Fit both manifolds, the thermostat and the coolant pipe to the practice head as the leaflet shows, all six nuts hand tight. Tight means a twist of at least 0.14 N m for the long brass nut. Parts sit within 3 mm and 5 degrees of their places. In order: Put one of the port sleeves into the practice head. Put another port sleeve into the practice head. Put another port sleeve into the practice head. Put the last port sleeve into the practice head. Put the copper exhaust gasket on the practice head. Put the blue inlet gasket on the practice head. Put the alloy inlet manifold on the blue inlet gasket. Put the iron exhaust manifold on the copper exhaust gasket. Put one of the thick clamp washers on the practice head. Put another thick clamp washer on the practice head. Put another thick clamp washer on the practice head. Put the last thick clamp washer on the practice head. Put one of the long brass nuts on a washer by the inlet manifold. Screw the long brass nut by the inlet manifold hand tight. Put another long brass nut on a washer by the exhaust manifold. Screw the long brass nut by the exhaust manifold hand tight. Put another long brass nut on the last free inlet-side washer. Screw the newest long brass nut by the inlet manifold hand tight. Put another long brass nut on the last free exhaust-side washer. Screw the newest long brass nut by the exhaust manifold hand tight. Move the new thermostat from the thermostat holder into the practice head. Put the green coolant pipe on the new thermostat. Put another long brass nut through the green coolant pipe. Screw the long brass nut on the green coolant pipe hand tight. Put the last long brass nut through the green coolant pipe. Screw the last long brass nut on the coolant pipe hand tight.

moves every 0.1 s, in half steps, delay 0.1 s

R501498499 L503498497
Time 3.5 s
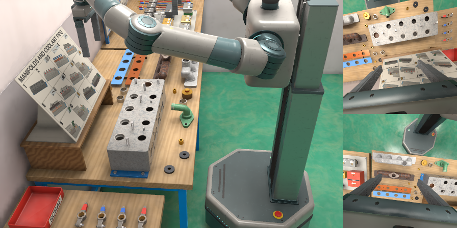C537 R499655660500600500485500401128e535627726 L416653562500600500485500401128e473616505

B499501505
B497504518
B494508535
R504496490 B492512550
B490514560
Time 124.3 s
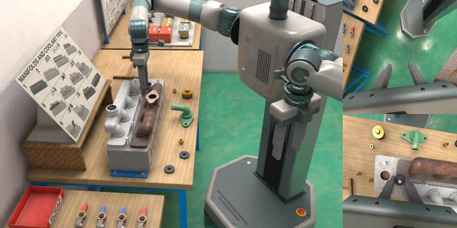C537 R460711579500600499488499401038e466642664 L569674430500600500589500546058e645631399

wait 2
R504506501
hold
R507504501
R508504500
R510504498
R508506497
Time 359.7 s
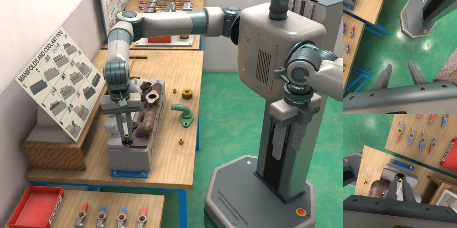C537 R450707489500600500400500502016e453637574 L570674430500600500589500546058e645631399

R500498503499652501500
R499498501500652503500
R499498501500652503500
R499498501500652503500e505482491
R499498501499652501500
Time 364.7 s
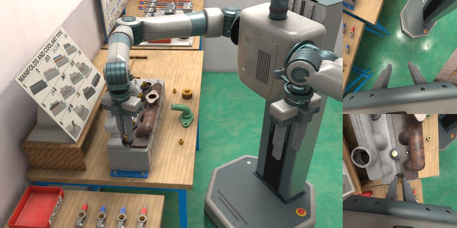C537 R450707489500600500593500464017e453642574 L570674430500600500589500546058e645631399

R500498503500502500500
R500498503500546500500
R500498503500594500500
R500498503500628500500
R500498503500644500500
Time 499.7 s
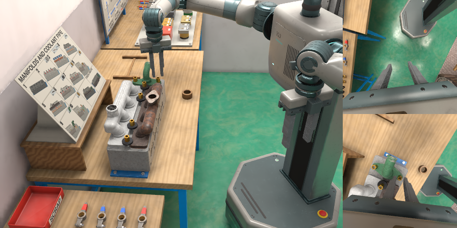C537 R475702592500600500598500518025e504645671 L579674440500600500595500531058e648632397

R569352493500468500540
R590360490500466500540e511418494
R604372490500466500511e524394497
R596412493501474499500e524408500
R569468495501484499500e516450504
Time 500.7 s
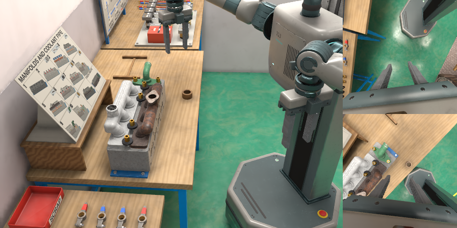C537 R497673589500600500590500544070e508623671 L579674439500600500595500531058e648631397

hold
R497472497500498500500
R485454489500492500500e499468480
R457468464500472500500e485466457
R431504439500450500500e467486435
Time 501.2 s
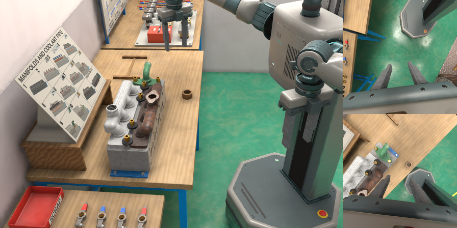C537 R496669588500600500588500547070e508621670 L579674440500600500595500531058e648631397

R407540421500430500500e450516419
R397558414500420500460e443532408
R393566413499416501460e445540403
R396566413499416501473e449544402
R396568413497414503500e453546397
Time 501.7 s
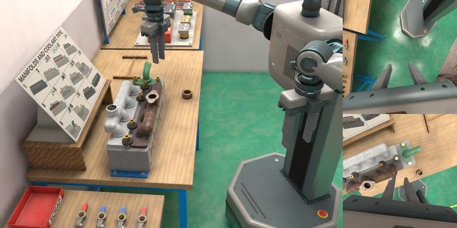C537 R476677572501600501555499584030e499623654 L579674439500600500595500531058e648631397

R400572417497416503500e459548400
R418586433497428503500
R441598452499446501500
R466592475500468503500
R485574489499484504500
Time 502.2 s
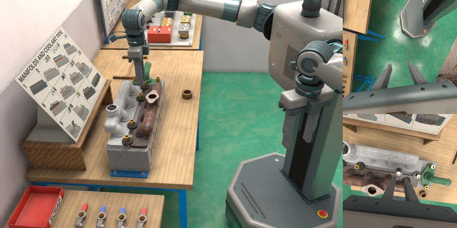C537 R459694557502600500507499600028e491633636 L579674439500600500595500531058e648632397

R497546497
hold
hold
hold
R500500503
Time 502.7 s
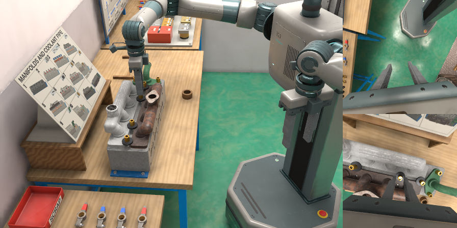C537 R458702556500600500503500600028e490638635 L579674439500600500595500531058e648632397

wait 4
R502498504
hold
hold
hold
R501506501500484500500
R500514503499470499500
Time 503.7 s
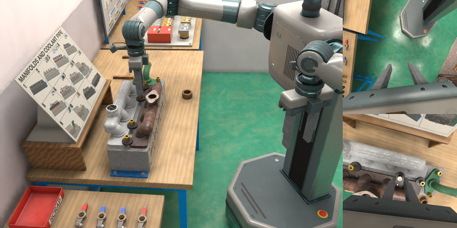C537 R458702556500600500503500600028e490638635 L579674439500600500595500531058e648632397

R500522503499458499500
R500524503500458500500
R503524503500468500500
R503520503
R503512503
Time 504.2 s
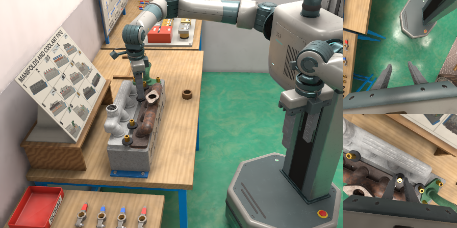C537 R458707556500600500478500597028e490641636 L579674439500600500595500531058e648632397

R501506501500498500472
hold
hold
hold
R500500503500506500500
R500500503500530500500
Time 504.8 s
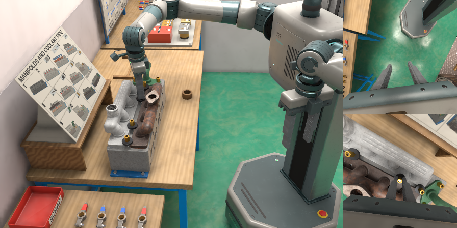C537 R458708556500600500476500597017e490642635 L579674439500600500595500531058e648632397

R500500503500554500500
R500500503500552500500
hold
hold
hold
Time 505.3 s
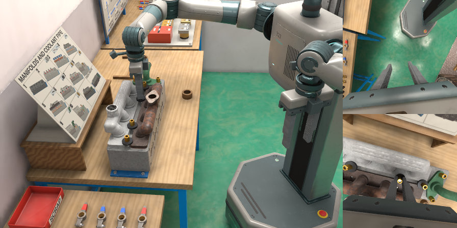C537 R458708556500600500501500600016e490642635 L579674439500600500595500531058e648632397

hold
hold
R503498503500502500515
R503498503500502500512
hold
R501498501
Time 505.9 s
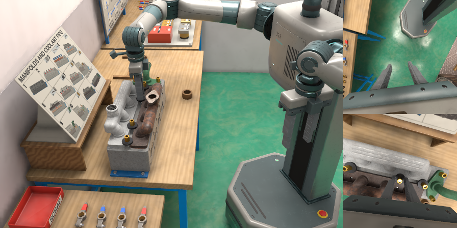C537 R458708556500600500503500600029e490642635 L579674439500600500595500531058e648632397

R500482503
R502454504
R506432529499504501500
R510428572500510500500e520462561
R513448610500514500500
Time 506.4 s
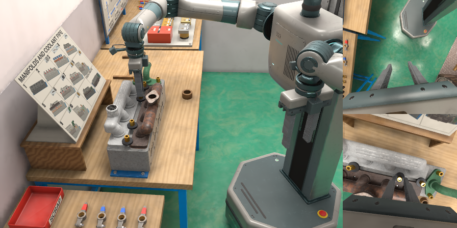C537 R458702557500600500503500600028e490639636 L579674439500600500595500531058e648632397

R516476628500514500500
R513508610500512500500
R509532568
R506538529
hold
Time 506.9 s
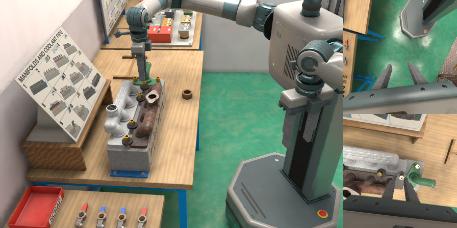C537 R460698578499600499512501599028e496637655 L579674440500600500595500531058e648631397

hold
hold
hold
R500508503500486500500
R500516503500470500500
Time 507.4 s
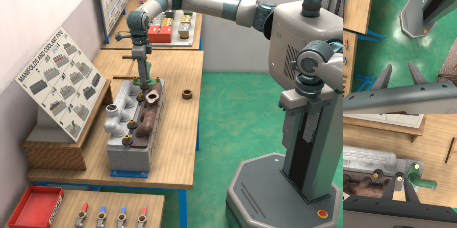C537 R460702579500600500512500599028e496639656 L579674439500600500595500531058e648631397

R501524501500460500500
R501526501500458500500
R501524501500468500500
R501520501
R501512501
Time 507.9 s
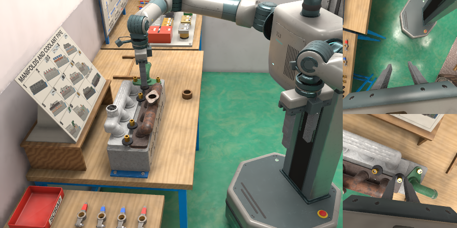C537 R460706579500600500489500599028e496642656 L579674439500600500595500531058e648631397

R501504501500498500472
hold
hold
hold
hold
hold
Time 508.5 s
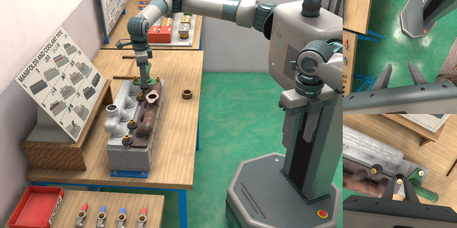C537 R460708579500600500486500599017e496643656 L579674439500600500595500531058e648631397

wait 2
R502500504500506500500
R502500504500530500500
R502500504500554500500e498496496
R500500503500552500500
hold
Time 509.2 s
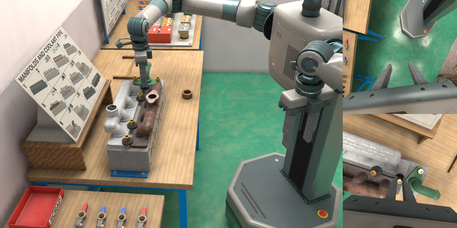C537 R460708579500600500498500600017e496643656 L579674439500600500595500531058e648631397

hold
hold
hold
hold
R502498504500522500500
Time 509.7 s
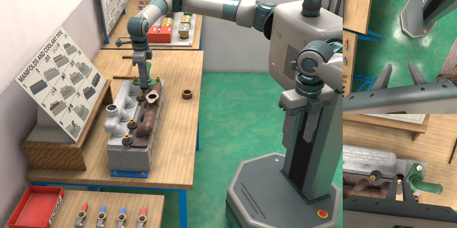C537 R460708579500600500512500599016e496642656 L579674439500600500595500531058e648631397

R502498504500538500500
R502498504501538501500
hold
hold
hold
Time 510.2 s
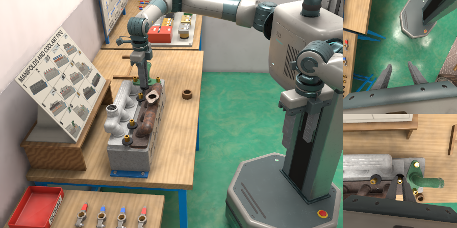C537 R460708579500600500529500596016e496642656 L579674439500600500595500531058e648631397

R500498503500502500500
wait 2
R502498504500502500515
R502498504500502500512
hold
R501498501
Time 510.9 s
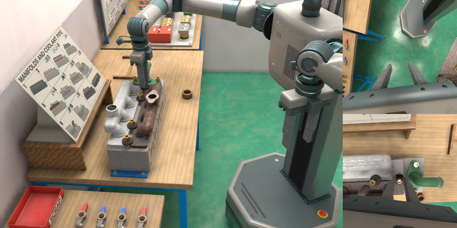C537 R460708579500600500530500595028e496642656 L579674439500600500595500531058e648631397

R501482499
R501454496
R499436472500498500500
R495436431500496500500
R489450387500492500500e468468392
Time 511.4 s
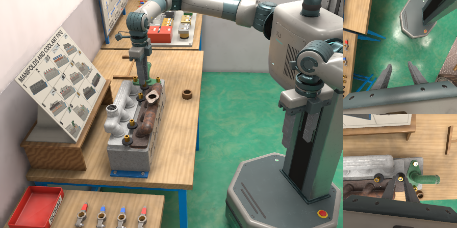C537 R460701577500600500530500595028e496639655 L579674440500600500595500531058e648631397

R485470359500490500500e464472361
R484484345500490500500e468482349
R483490341500490500500
R484492339499488501500
R484492339499488501500
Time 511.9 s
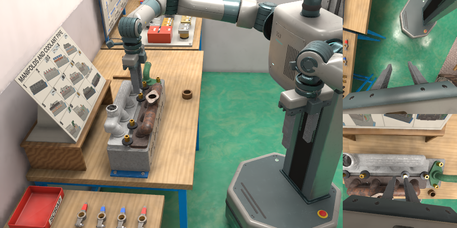C537 R457696547501600500524499597028e489634629 L579674439500600500595500531058e648631397

R484494339499488501500
R484494339499488501500
R484494345497490503500
R486494355499490504500
R487496369499492504500
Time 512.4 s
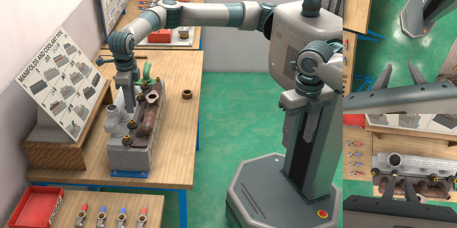C537 R453695514502600500516499599028e491634593 L579674439500600500595500531058e648631397

R491500397
R492506425499496501500
R493510445
R494512454499498501500
R495512455
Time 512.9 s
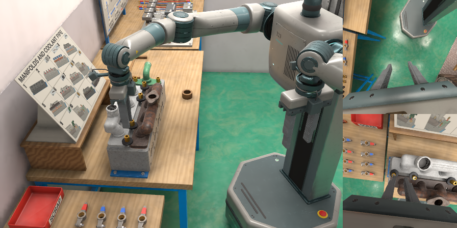C537 R451696495501600500512500599028e501636564 L579674439500600500595500531058e648631397

R500522467
R504534484
R503534500
R500522506
hold
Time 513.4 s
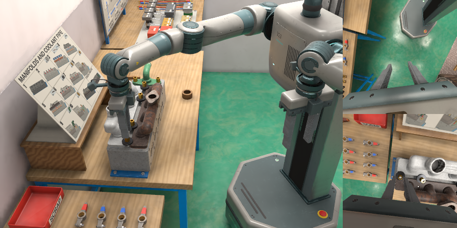C537 R450702489501600500512500599028e509640550 L579674439500600500595500531058e648631397

hold
hold
R506498505
hold
hold
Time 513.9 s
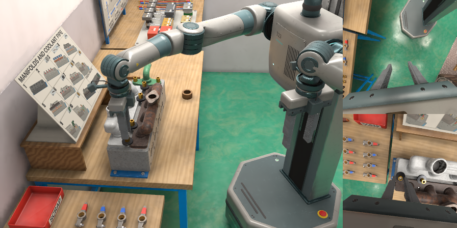C537 R450702489501600500512500599028e509641550 L579674439500600500595500531058e648631397

hold
hold
R506506505499484501500
R507514507499468501500
R506522508500458500500
R505524507500456500500
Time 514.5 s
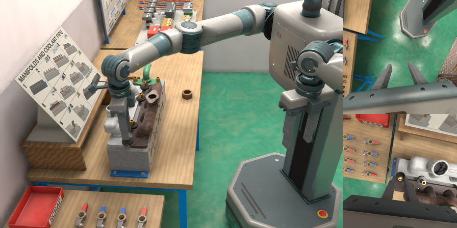C537 R450703489500600500505500600028e507641553 L579674439500600500595500531058e648631397

R504524504500468500500
R504520504
hold
R503504506500498500472
hold
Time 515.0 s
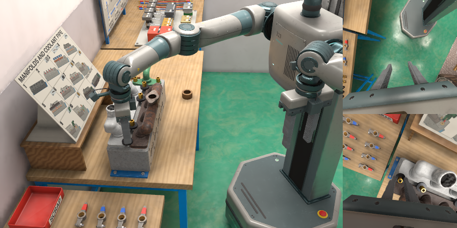C537 R450708489500600500484500599028e506643554 L579674439500600500595500531058e648631397

hold
hold
R504498504500506500500
R504498504500530500500
R504498504500554500500
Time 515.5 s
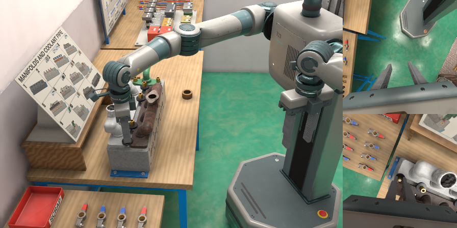C537 R450708489500600500486500599017e507644553 L579674439500600500595500531058e648631397

R504498504499552501500
hold
hold
hold
hold
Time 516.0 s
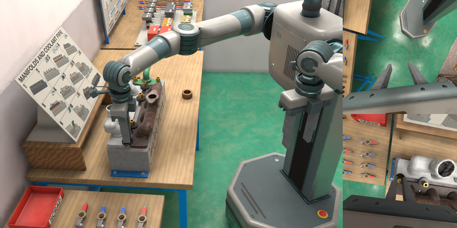C537 R450708489500600500510500599016e506643555 L579674439500600500595500531058e648631397

hold
R504498504500502500514
R504498504500502500512
hold
hold
R506482505
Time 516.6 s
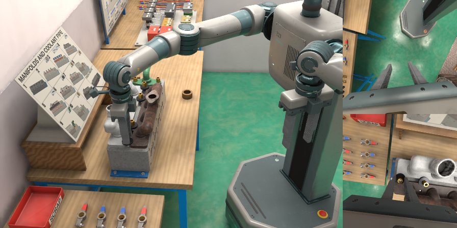C537 R450708489500600500511500599028e506643554 L579674439500600500595500531058e648631397

R506450505500498500500
R510408504500492500500
R523372502500482500500
R545356501500474500540
R568354500500470500540
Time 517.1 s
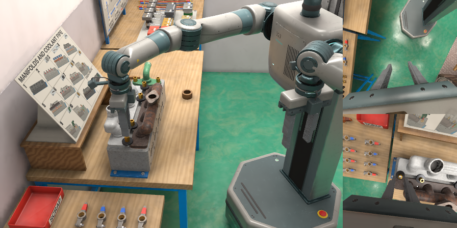C537 R451696489500600500507500600028e508637553 L579674439500600500595500531058e648631397

R591364499500468500536
R605376495500468500500
R599408496500472497500
R575462498500482497500
R544506499500490497500
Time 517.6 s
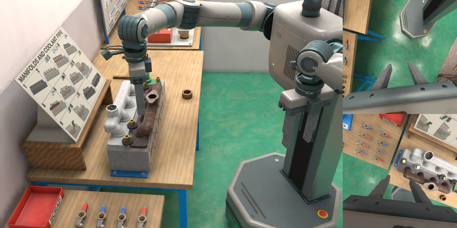C537 R468669487499600500485500599070e506620562 L579674439500600500595500531058e648631397

hold
R507512504
hold
hold
hold
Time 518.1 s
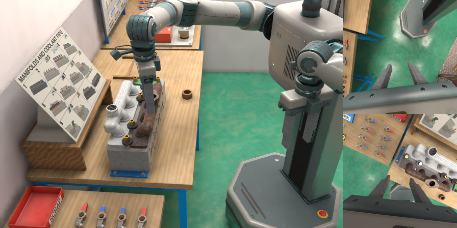C537 R473670487500600500481500598070e504621565 L579674439500600500595500531058e648631397

hold
hold
hold
hold
hold
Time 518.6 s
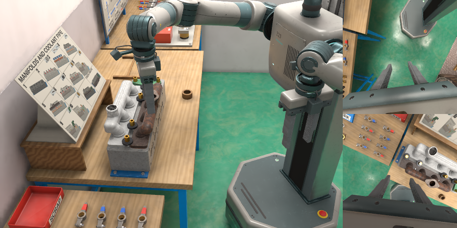C537 R473671487500600500481500598070e504621565 L579674439500600500595500531058e648631397

hold
hold
hold
hold
hold
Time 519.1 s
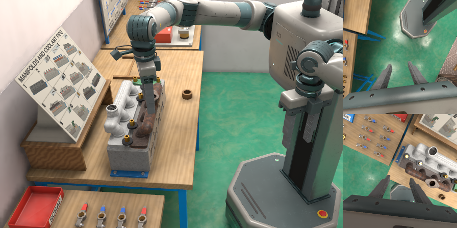C537 R473670487500600500481500598070e504621565 L579674439500600500595500531058e648631397

done
